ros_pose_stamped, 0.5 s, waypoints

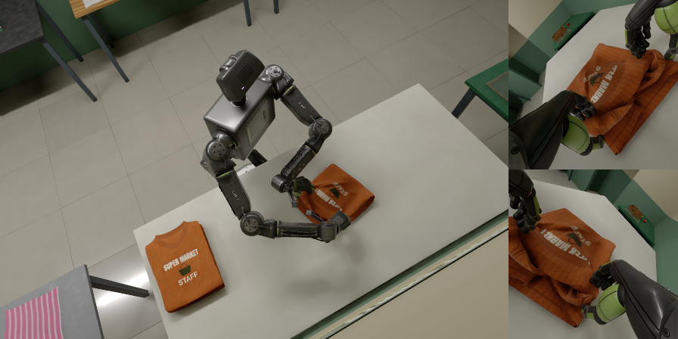R 564 -136 57, -1 -1 -100, 21 98 -1, 42, tips 15 18 124, 21 76 125, 4 75 125, -12 76 122, -27 78 109. L 372 -81 59, 0 -1 -100, -57 -82 1, 42, tips 15 -18 124, 21 -75 125, 4 -75 125, -12 -76 122, -28 -78 109. Base. Camera 621 -599 1479, -33 32 -89, 84 54 -12
right_pose: {position: {x: 0.5639, y: -0.1363, z: 0.0574}, orientation: {x: -0.107, y: -0.994, z: 0.005, w: 0.006}}
right_gripper: {position: 0.0423}
right_thumb: {thumb_x: 0.0153, thumb_y: 0.0183, thumb_z: 0.1244}
right_index: {index_x: 0.0214, index_y: 0.0757, index_z: 0.1253}
right_middle: {middle_x: 0.0038, middle_y: 0.0754, middle_z: 0.1250}
right_ring: {ring_x: -0.0124, ring_y: 0.0758, ring_z: 0.1216}
right_little: {little_x: -0.0274, little_y: 0.0782, little_z: 0.1093}
left_pose: {position: {x: 0.3723, y: -0.0814, z: 0.0587}, orientation: {x: 0.955, y: -0.297, z: 0.004, w: 0.005}}
left_gripper: {position: 0.0422}
left_thumb: {thumb_x: 0.0150, thumb_y: -0.0179, thumb_z: 0.1242}
left_index: {index_x: 0.0210, index_y: -0.0751, index_z: 0.1254}
left_middle: {middle_x: 0.0042, middle_y: -0.0752, middle_z: 0.1248}
left_ring: {ring_x: -0.0123, ring_y: -0.0762, ring_z: 0.1218}
left_little: {little_x: -0.0280, little_y: -0.0780, little_z: 0.1091}
base: {forward: 0.0000, left: 0.0000, turn_left: 0.000}

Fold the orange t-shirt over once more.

right_pose: {position: {x: 0.5616, y: -0.1432, z: 0.0578}, orientation: {x: -0.107, y: -0.994, z: 0.005, w: 0.006}}
right_gripper: {position: 0.0425}
right_thumb: {thumb_x: 0.0151, thumb_y: 0.0184, thumb_z: 0.1244}
right_index: {index_x: 0.0217, index_y: 0.0754, index_z: 0.1254}
right_middle: {middle_x: 0.0038, middle_y: 0.0757, middle_z: 0.1248}
right_ring: {ring_x: -0.0128, ring_y: 0.0763, ring_z: 0.1216}
right_little: {little_x: -0.0270, little_y: 0.0781, little_z: 0.1089}
left_pose: {position: {x: 0.3703, y: -0.0875, z: 0.0585}, orientation: {x: 0.955, y: -0.298, z: 0.004, w: 0.005}}
left_gripper: {position: 0.0424}
left_thumb: {thumb_x: 0.0154, thumb_y: -0.0176, thumb_z: 0.1241}
left_index: {index_x: 0.0210, index_y: -0.0751, index_z: 0.1253}
left_middle: {middle_x: 0.0042, middle_y: -0.0756, middle_z: 0.1247}
left_ring: {ring_x: -0.0121, ring_y: -0.0763, ring_z: 0.1214}
left_little: {little_x: -0.0279, little_y: -0.0780, little_z: 0.1091}
base: {forward: -0.0001, left: -0.0002, turn_left: 0.000}
